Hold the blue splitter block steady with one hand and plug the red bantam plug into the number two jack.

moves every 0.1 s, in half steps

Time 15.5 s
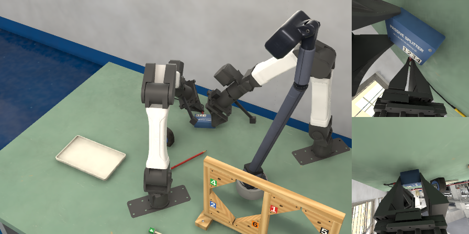C542 R525793571436577507489499401044 L516792586551577539417556498006

R570532578531530468500 L504528377443504496500
R571528592538534467500 L503530359435506496500
R571526605542538466500 L505532345428506496500
R572524616548542467500 L506532337422506496500
R572520616 L506528337
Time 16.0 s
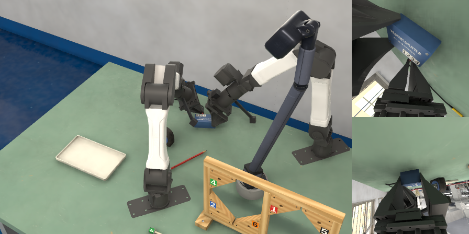C542 R525793573436577508487500401044 L516793583551577537417556497006

L506528337
R571522615548542467500
L506528337
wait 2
R568526592539538466500 L506526363433508497500
R566534567531532465500 L505522388445506498500
R566542547524526466500 L505518409456506497500
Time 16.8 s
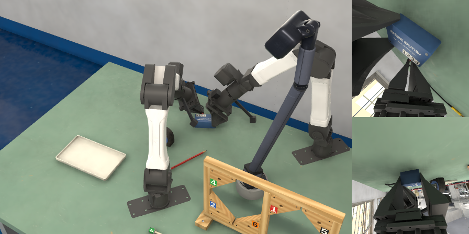C542 R525793572436577506489499401044 L516792584550577540417556497006

R565546530515520465500 L502518429465506497500
R566550512507516464500 L504512451475504497500
R568550492500510464500 L506504475486504498500
R570552472491506463500 L505498496498502497500
R571554454483500462500 L505490516506500498500
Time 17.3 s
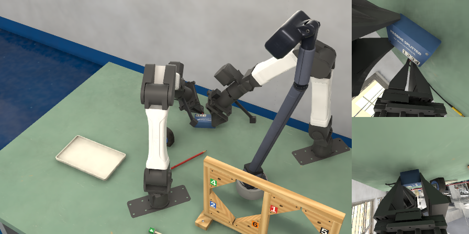C542 R525794570436577504491498400044 L516792585550576541417556498006

R573554444476498463500 L503482533516498498500
R574554433471494464500 L502474547522498498500
R574552433471494464500 L502474547524498498500
L503474546
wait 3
R576556455478498463500 L505490519510498497500
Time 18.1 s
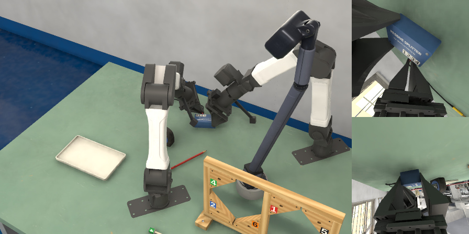C542 R525794569437577504491497400044 L515792586550576541417556498006

R579558468484502461500 L505500496502500496510
R579558470484504461500 L502502493500500497506
R579558468484502461500
L501500502
L501498502502500499508
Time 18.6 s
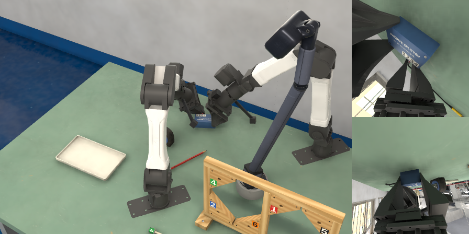C542 R526794570437577504490498401044 L516792584551576541417556499012

R578558466484502461500
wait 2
R575554469486502463500
R557542475488500472500 L498494504
R538526483492500481500 L495488509
R520512489497500490500 L491476517500500500500
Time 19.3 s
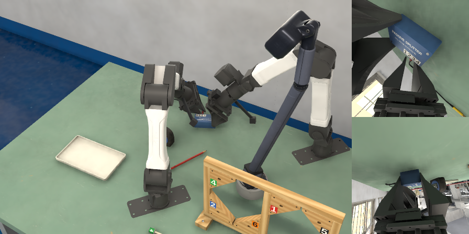C542 R524793570435576505490498400044 L515791586551575541418557499020

R509506493498498494510 L486464527500500503504
R508510494498498494504 L484448538499500511500
R506508495499500496511 L483436547498500517504
L482428555499500521500
R508506497498500497500 L484430554499500521500
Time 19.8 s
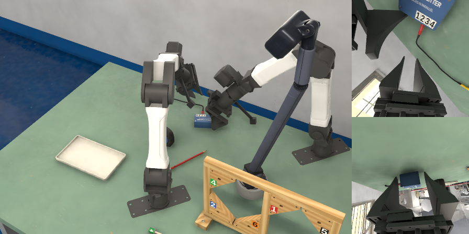C542 R524793570435576505491499400065 L512779595544580541413549498028

R510500497 L488442543499500518500
R512492496 L491460527499500511500
R517476496 L496480514499500506500
R523464494500500500503 L499492506500500503503
R528454480
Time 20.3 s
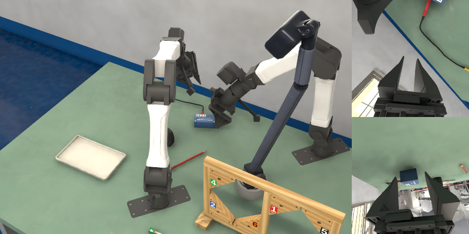C542 R528788569436577504491498400068 L510770601537583541409541498031

R529448466499500498505
R528444455
R524446443
R517456448
R513470462
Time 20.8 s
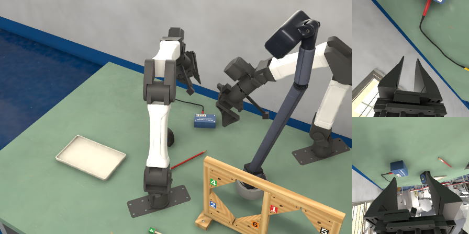C542 R533776558436577504491497400073 L510770601537583541409541498031

R508484478
hold
hold
hold
hold
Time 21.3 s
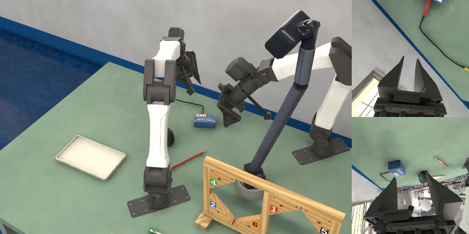C542 R534775556436577503491497400073 L510770601537583541409541498031

hold
hold
hold
hold
hold
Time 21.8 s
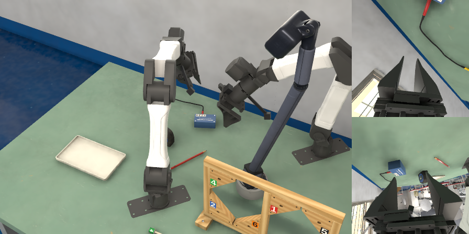C542 R534775556436577503491497400073 L510770601537583541409541498031

done
